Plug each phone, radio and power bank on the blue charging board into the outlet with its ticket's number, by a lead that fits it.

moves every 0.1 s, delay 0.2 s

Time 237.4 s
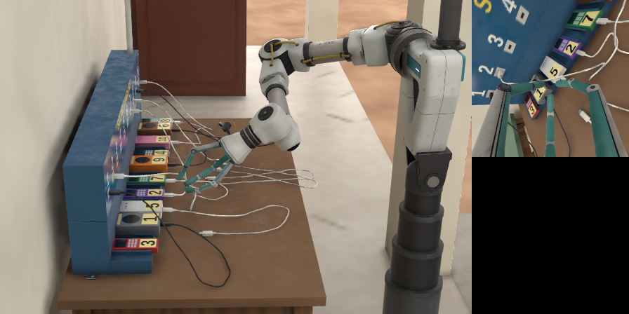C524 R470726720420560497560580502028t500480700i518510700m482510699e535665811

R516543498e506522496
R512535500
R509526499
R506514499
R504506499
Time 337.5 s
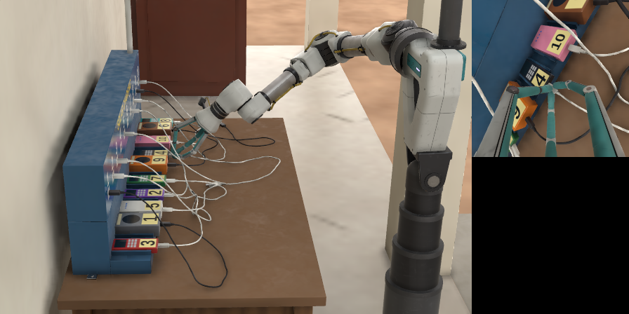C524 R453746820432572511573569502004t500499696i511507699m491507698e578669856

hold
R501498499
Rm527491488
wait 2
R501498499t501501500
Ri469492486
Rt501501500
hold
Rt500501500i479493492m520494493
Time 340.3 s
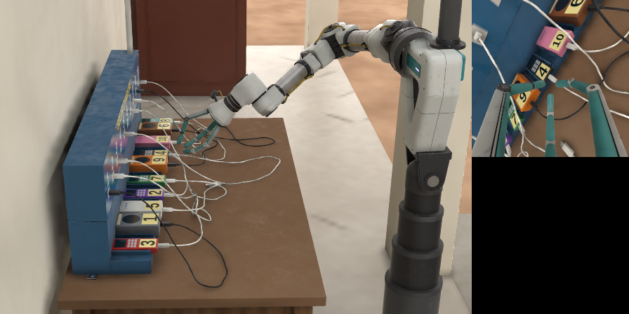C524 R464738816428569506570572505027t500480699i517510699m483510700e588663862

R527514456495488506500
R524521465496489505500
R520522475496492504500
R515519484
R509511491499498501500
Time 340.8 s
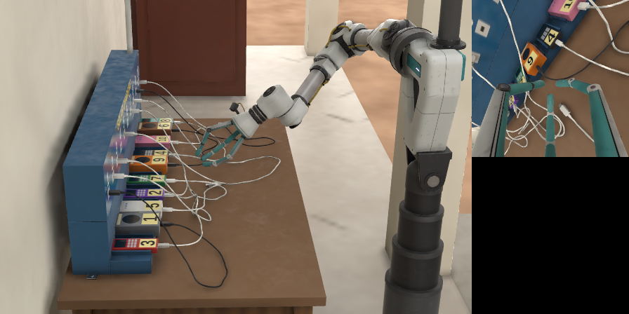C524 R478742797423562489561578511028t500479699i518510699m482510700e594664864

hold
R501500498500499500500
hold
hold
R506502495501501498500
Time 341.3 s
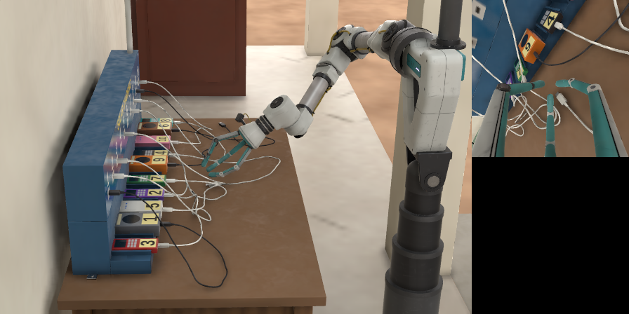C524 R482748793422560484559580512028t500479699i518510699m482510700e595667863

R512506492501502496500
R514512489501503495500
R513517490501503495500
R509517492
R505513496
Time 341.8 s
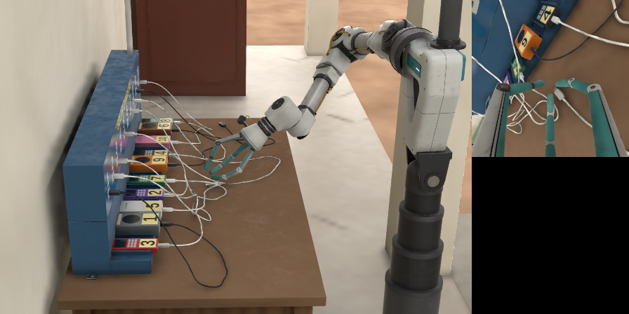C524 R484750791424563486562577512028t500479699i518510699m482510700e594668863

R502507498
R501504499
hold
hold
Rm500501500
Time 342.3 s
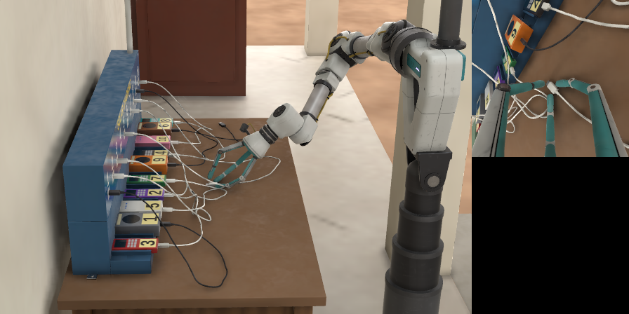C524 R487756789426566487565576511028t500479699i518510699m482510700e593672861

Rt500504500i496499500m504499500
Rt500504499i495498499m506498499
Rt500508498i489494497m512494497
Rt500513496i484491494m517491494
Ri484492494m516492494
Rt500494503i502504502m497505502
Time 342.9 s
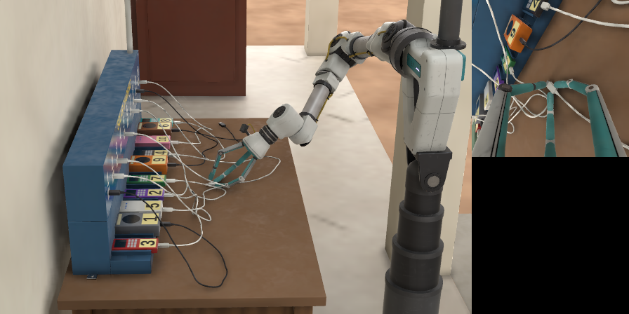C524 R487757789426566487565575511017t500485698i513507698m487507699e593672861

R501499499t500495504i502506502m499505502
R501501499t500497502i496502500m504501500
R501502499t500507498i488494496m513494496
Rt500512495i481490493m519490492
Rt500511496m519491492
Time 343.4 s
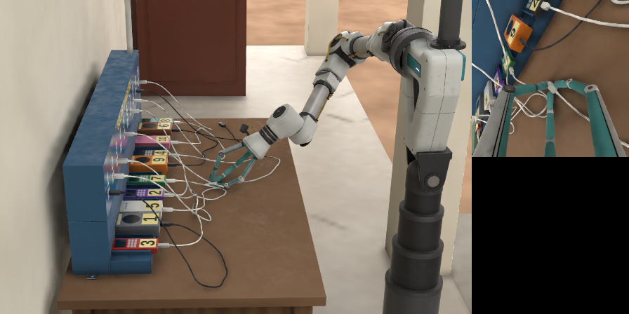C524 R487757789426566487565576511015t500488699i514507699m487507700e593672861

R501499499i481494493m519493493
hold
Ri481494493
hold
hold
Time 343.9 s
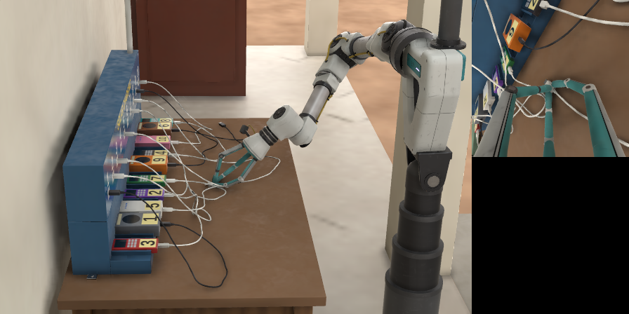C524 R487758789426566487565575511005t500497696i512503699m489502699e593672861

Rt500503499i483495494m517495494
Rt500495501i492500497m508500497
Rt500486503i502506500m497506500
Rt500484504i505508501m494508501
Rt500489502i505508501m494508501
Ri505507501m494508501
Ri505507502m494507501
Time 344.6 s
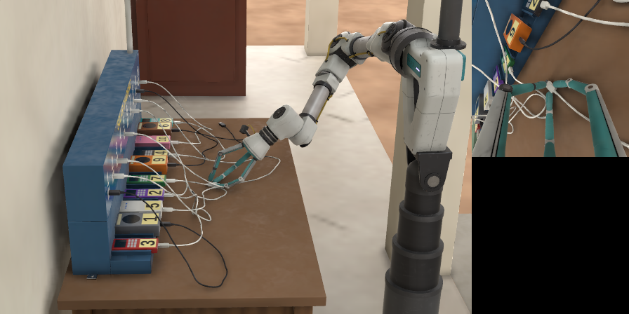C524 R486757789425565487564576511020t500481699i515506698m486506699e593672861

Ri505507502m495507501
Ri505507502m495507502
Ri505507502m495508502
Ri506508502
hold
Rm495508502
Ri506508503m495508503
R501499500m494508503
R501494501500500501500i506508503
R499487502500500502500
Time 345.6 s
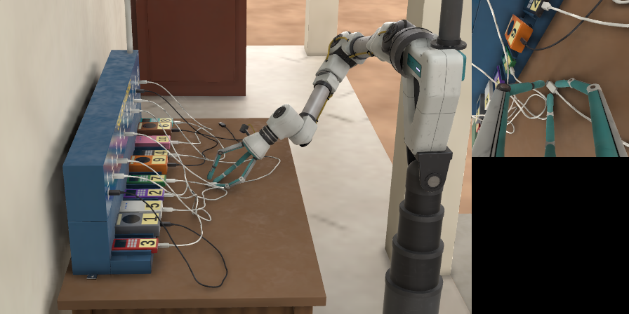C524 R486757789425565487564576511027t500479699i517509699m483509698e593672861

R495481505499500504500m496506502
R491478507499500504500i500500499m501500500
R489481508499500504500i496495498m504495498
R491486506i496494498m504494498
R495492504500500502500m503496499
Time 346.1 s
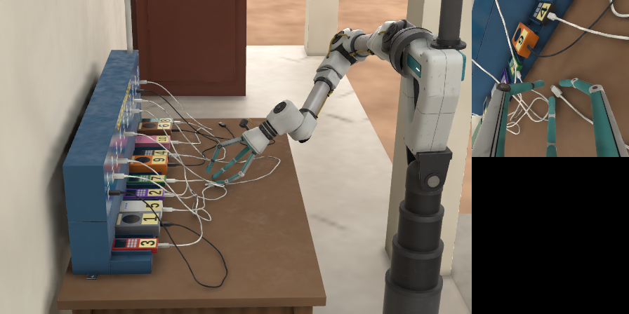C524 R485751791423562487561578511038t500479699i522516701m478517702e595669863

Rm501498500
hold
hold
R506501496
R511504494500500499500
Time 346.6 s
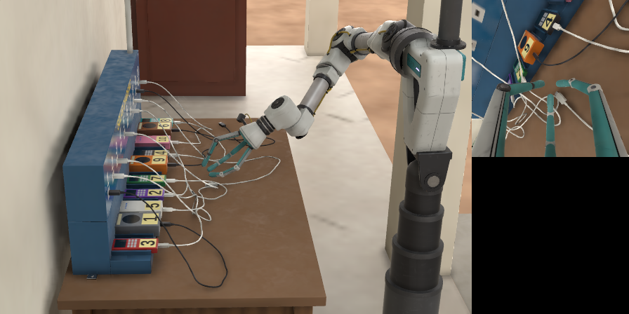C524 R482748793421560486559580510029t500479699i518511699m482511700e595668863

R517508492
R518511492
R515515493500500499500
R510516495
R506515497
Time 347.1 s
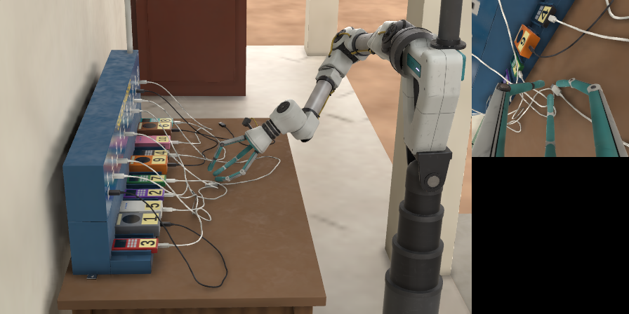C524 R487751790422561486560579510029t500479699i518510699m482511700e596669863

R503512498
R498506498
R494502498
R492501498
R493500498i500502501
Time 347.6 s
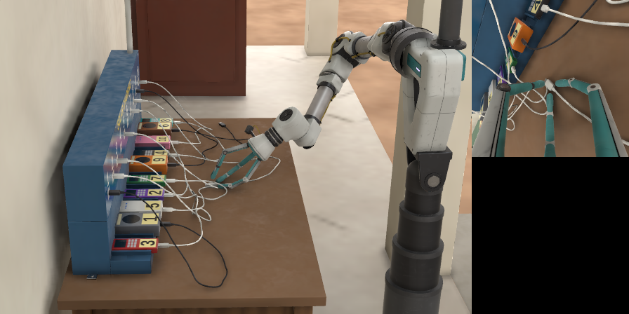C524 R489757789422561486561579510027t500479699i518509699m483508699e596672862

R495500499i500503501m499503500
hold
Ri501504501m499504501
Rt500502500i499502501m501502501
Ri498500500m501501500
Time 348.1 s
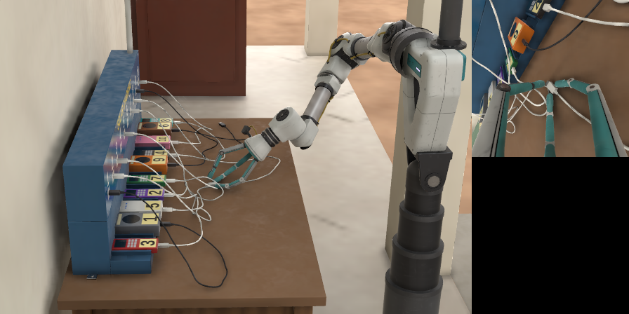C524 R486757789422561486561579511026t500479699i516508699m483509699e594673861

Rt500506498i492497498m507497498
Rt500511497i486493496m514493496
Rt500513496i485492494m516492495
Rt500509497i485493494m515493495
Rt500502500i489497497m511497497
R501500499t500503500i484496496m515496496
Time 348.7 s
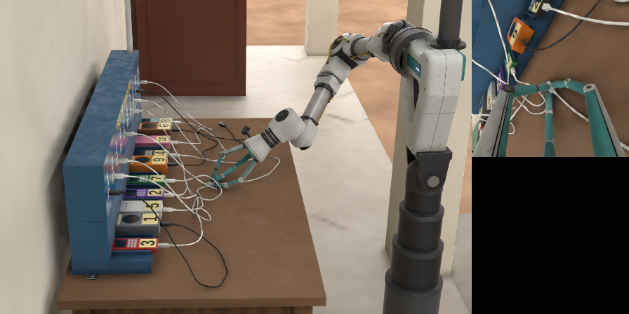C524 R486757789423562486561579510008t500494695i512502697m488503697e594673861

R501502499i483495495m516495495
Rt500505499m517495494
Ri482495494m518494494
hold
Rt500505498
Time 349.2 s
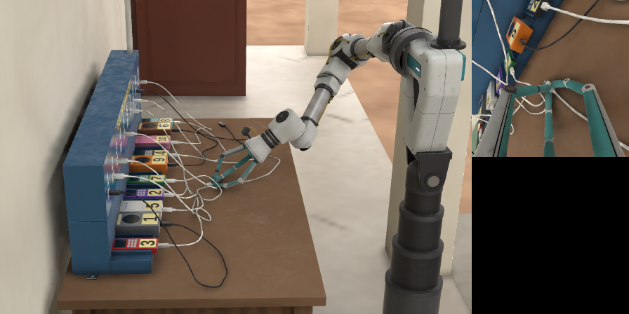C524 R486758789422562486561579510006t500496696i511501698m488502698e594674861

Ri481495493
hold
Rt500505499
R500497499t500506498i480493492m520494493
R501489498t500507497i478493491m521493492
R501478498t500507497m522492492
R503463496501501500500
R504452494
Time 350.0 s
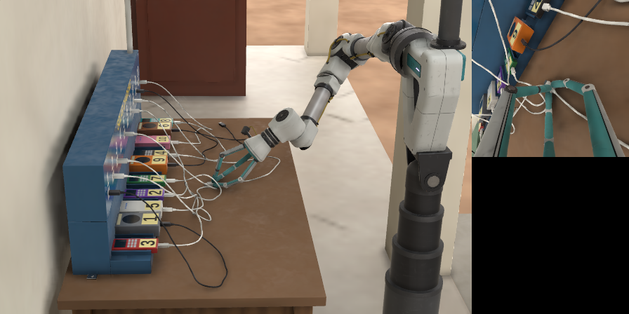C524 R486756789423562486561579510005t500497695i511501698m488502698e594673861

R503443489500502500500
R501439484500503500500t500507498
R491442475500504500500e482493496
R480449467501504500500
R468459460501503500500
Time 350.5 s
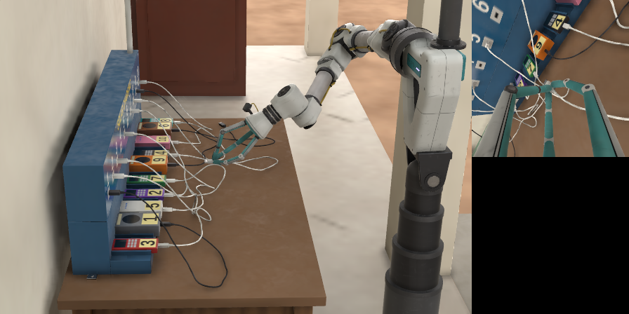C524 R486734785422562488561579509005t500497696i511501698m488502699e595666864

R462466457500503500500
R459470456500504500500
R458471456500504501500
R457471456500504501500i478492491
R455473458500503500500
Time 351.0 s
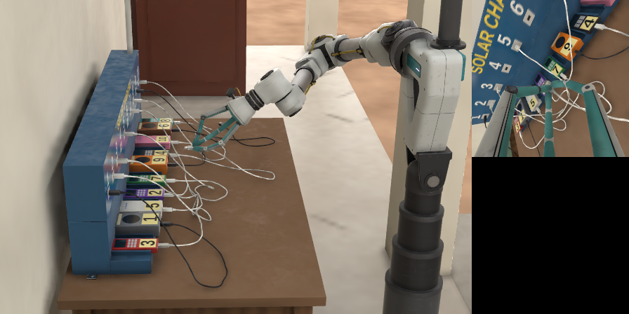C524 R471718768422562493562578506005t500497696i511501698m488502699e575672854

R451478462500503500500
R447484467500503500500
R447492476500503501500
R451497483500502501500
R460501489
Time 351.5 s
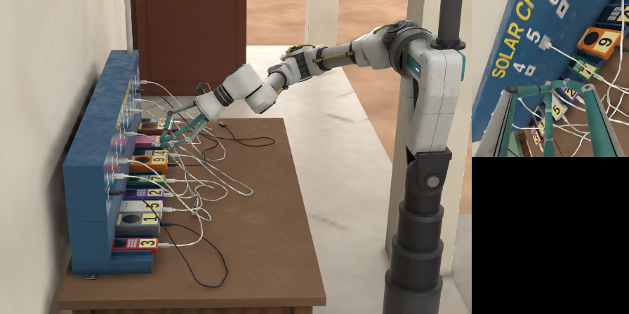C524 R448708752422562497562578503005t500497696i511501698m488502699e553676834

R470500493
R483500496
hold
hold
hold
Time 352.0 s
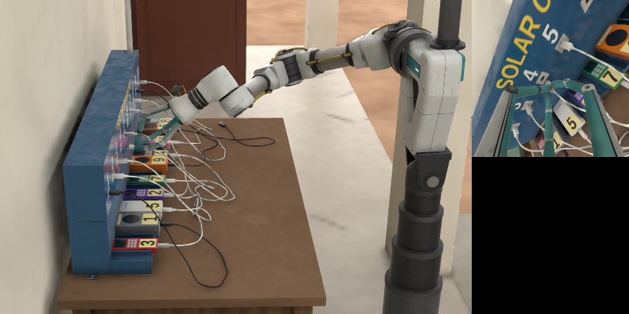C524 R433709748421562498562579502005t500497696i511501698m488502699e544675823

hold
R501499499
hold
hold
R502499499
hold
hold
R501499499
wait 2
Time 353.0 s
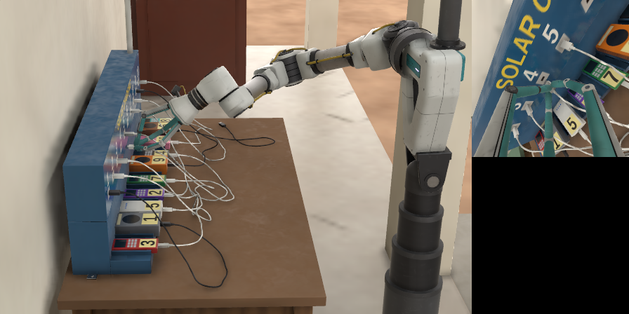C524 R433709749421561498561579502005t500497696i511501698m488502699e544676823

R498498499
R495498499
R493497499
R493498499
R494498499
R495498499
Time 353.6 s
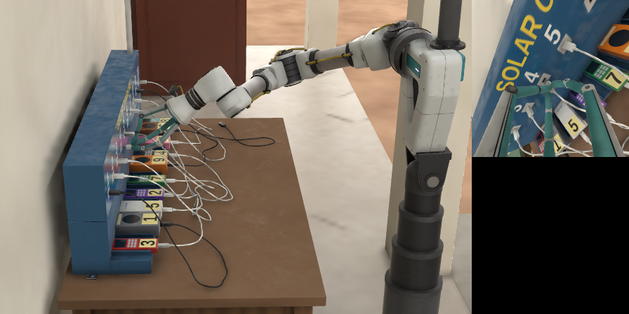C524 R431709748421561498561579502005t500497696i511501698m488502699e544675822

R495498499
R495498499
hold
hold
hold
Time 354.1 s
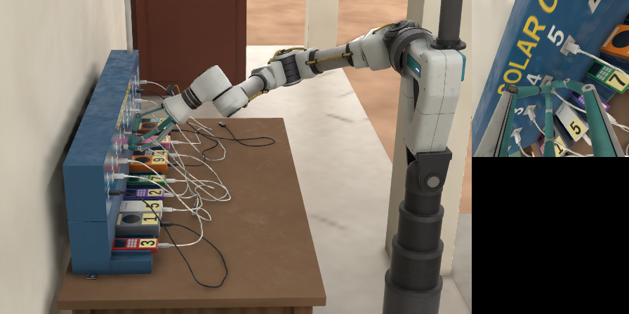C524 R429709748421562497562579502004t500498695i511502698m488503699e543675821

hold
R497499500
hold
R495497500501500496500
R494496499501500494500
R495498499500501502500
R498503500500501510500t500504498m521490491
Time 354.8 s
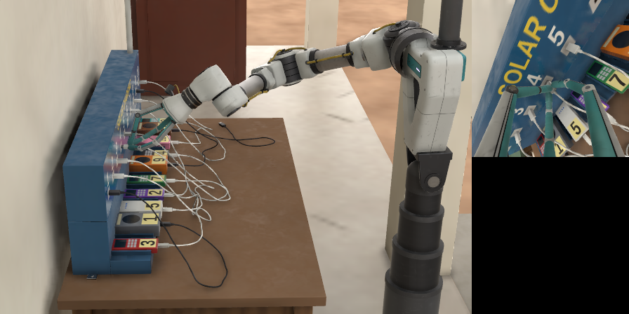C524 R429708748422563498563578502004t500499695i511502698m488503699e542674820

R497503501500500504500
R494498501500500495500
R494497499500500498500t500504499i477491491
R497502499500500506500i478490491m522490491
R496502500500500503500
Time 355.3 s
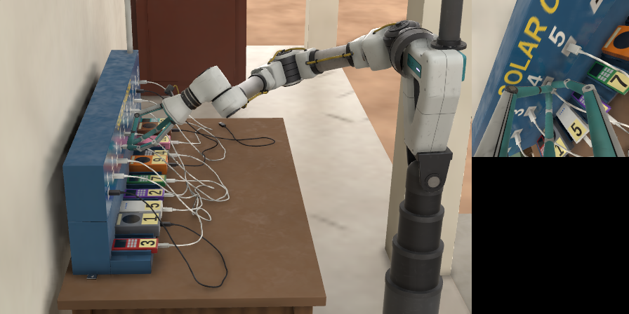C524 R428708748422562498562578502004t500499695i511503698m488503699e542674820

R494498501500500495500
R494497500500500498500i477490491
R498501499500500507500
R498502500500500507500i478490491
R497499500500500500500m523490491
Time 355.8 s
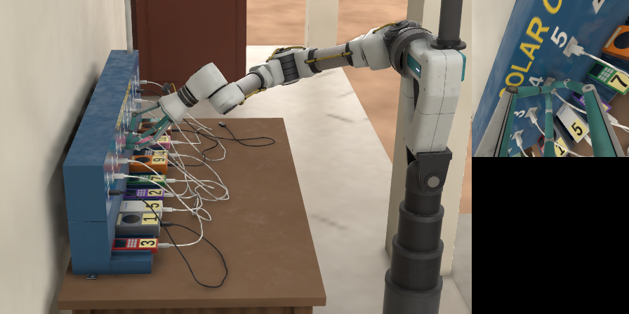C524 R427708748423563498563577502004t500499695i511503699m488503699e541673819

R498498499i477490491
R500499499m522491491
R501500499i478490491
Ri477490491
hold
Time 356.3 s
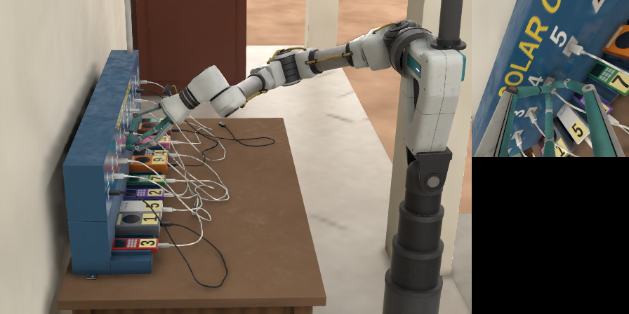C524 R427708748421561497561579502004t500499695i511503699m488503699e542674820

hold
R501499499m523491491
hold
Ri477491490
Rm522492491
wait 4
Rt500503499i483494494m516494494
Rt500501500i495498499m505498499
R501499499t500499500i501500500m499500500
Rt500499500i501501500m499501500
R501499499t500498500i501501500m499501500
Rt500497500i501501499m499501499
Rt500491501i505504500m495504500
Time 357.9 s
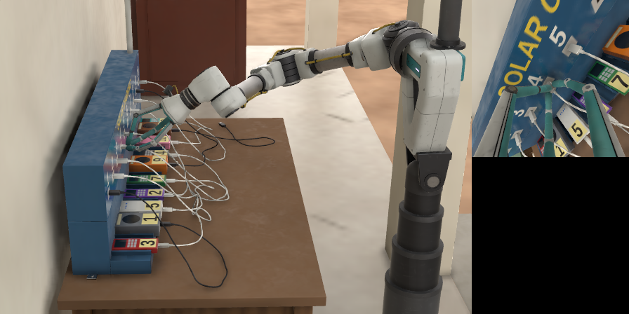C524 R428709748421561498561579502008t500497696i513503699m486503699e542675820

Rt500488502i504505500m495505500
Rt500490503i503505501m498504501
Rt500494502m500503500
R503497499t500497501i500502500
R510493500t500498501
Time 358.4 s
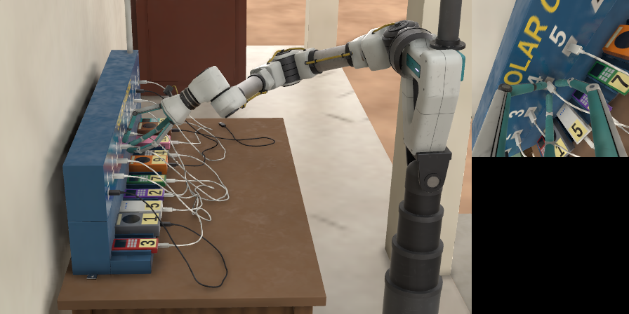C524 R428709748421561498561579502025t500484698i518508699m481508699e542675820

R519488502
R530485507t500499500
R540485513
R547488521
R551492526
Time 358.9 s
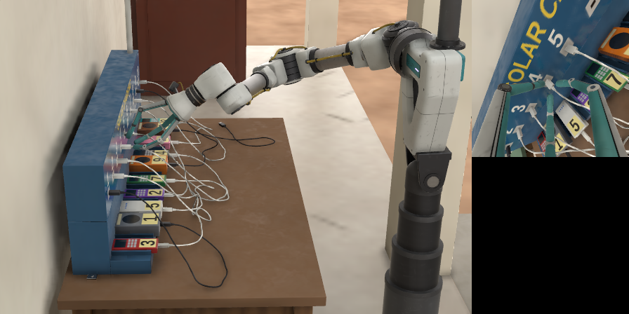C524 R433706749421561497561579502028t500480700i518510699m482510699e544674824

R549495527
R545497525501500501500
R537497520
R529498516
R518498509
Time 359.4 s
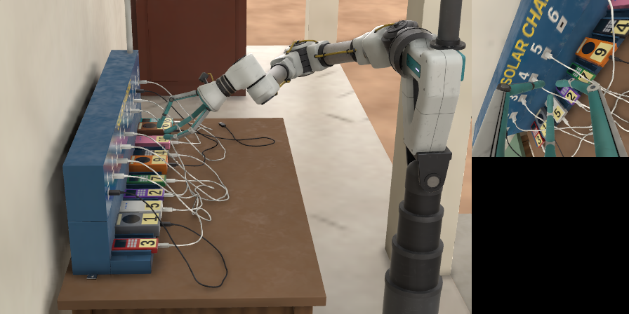C524 R454702760420560497560580502028t500480699i518510699m482510699e556672839

hold
hold
hold
hold
B500499500
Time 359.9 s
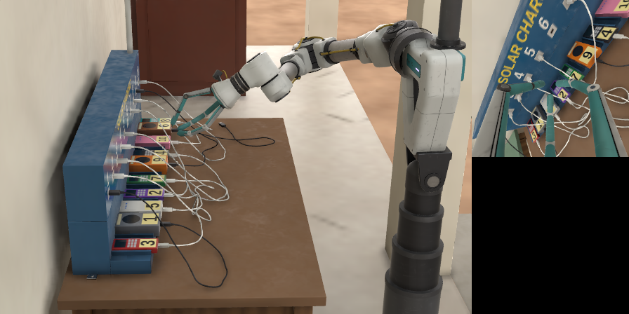C524 R461702765420560498560580502028t500480699i518510699m482510699e562671845

B500493500
B499482500
B498470500
B498459501
B498450501
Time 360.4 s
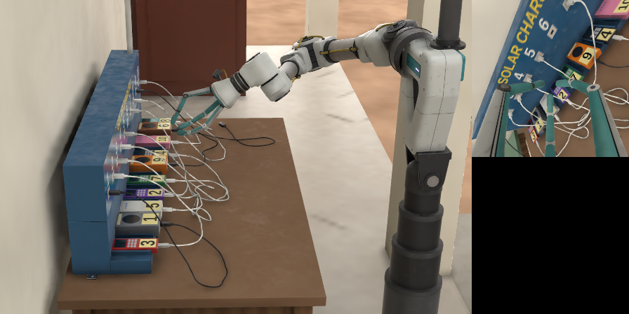C524 R461702766420560498560580503028t500480699i518510699m482510699e562671848

B497444500
B497440500
B497438500
B497439500
B497442501
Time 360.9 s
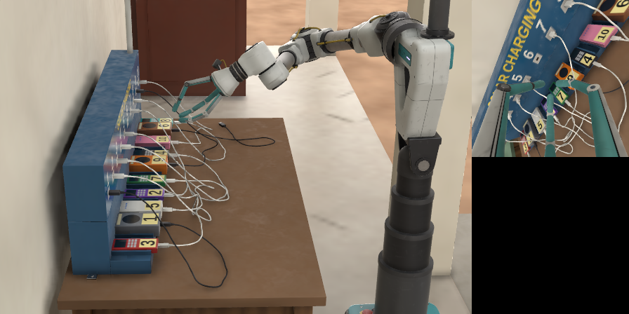C524 R461702795420560498560580502028t500480699i518510699m482510699e562671876

B498447501
B498455500
B498464500
B498474500
B499486500
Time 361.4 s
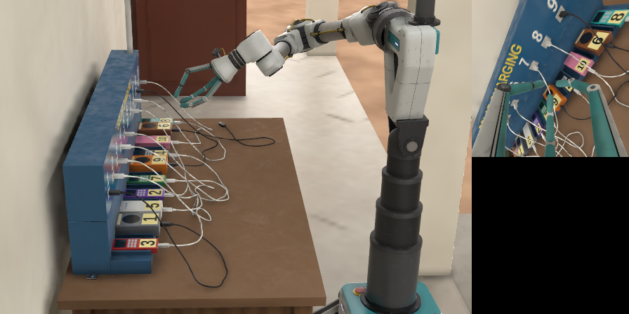C524 R459702825420560497560580502028t500480699i518510699m482510699e560671904

hold
hold
hold
R501499501
hold
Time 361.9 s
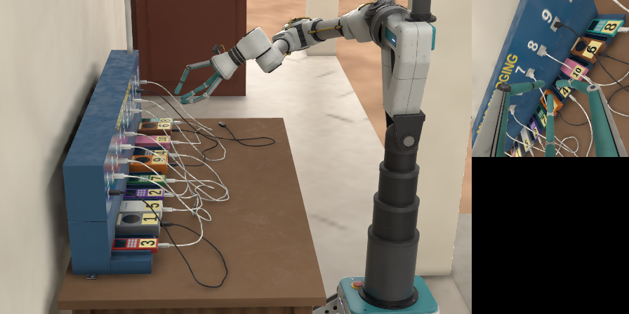C524 R459702831420560497560580502028t500480699i518510699m482510699e559672910

hold
hold
hold
hold
hold
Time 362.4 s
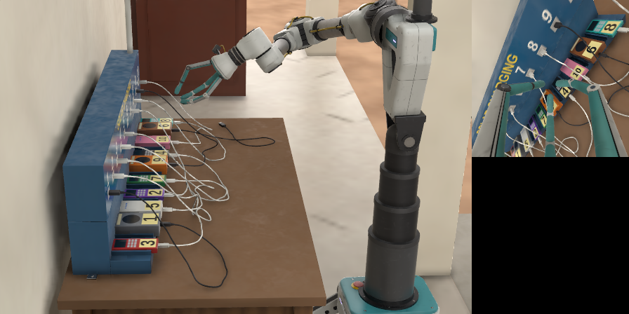C524 R459702831420560498560580502028t500480699i518510699m482510699e560671912

R506502509
R510505519
R517510533
R520512541
R523515547500503500500
R524516549500508500500
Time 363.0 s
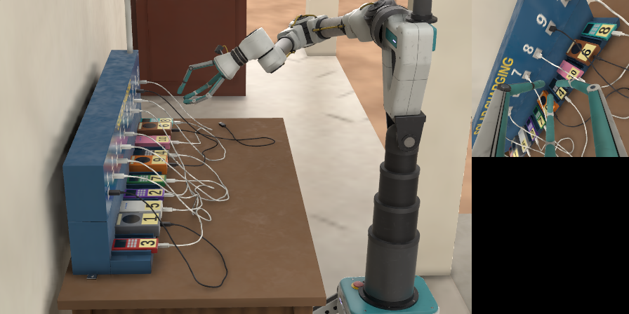C524 R462704837420560498560580502028t500480699i518510699m482510699e566670917

R524516546500514500500
R523516544500518500500
R522515543500520500500
R522515543501522500500
R522515543501522500500
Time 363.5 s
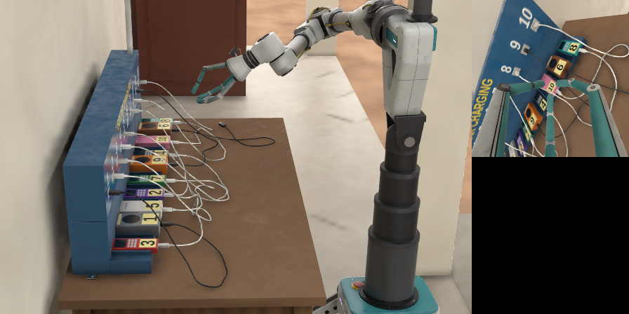C524 R472712859421560508560580493028t500480699i518510699m482510699e581666927

R521515543500522500500
R521514544500522500500
R521514544500522500500
R521514544501522500500
R520515544501522500500
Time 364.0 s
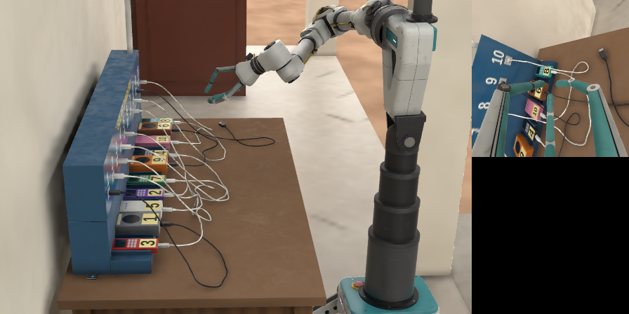C524 R482719881427560534554580474028t500480699i518510699m482510699e587665929

R518518543500522500500
R516522542500523500500
R511528539500523499500
R506534535500522499500e490513493
R500538529501520500500
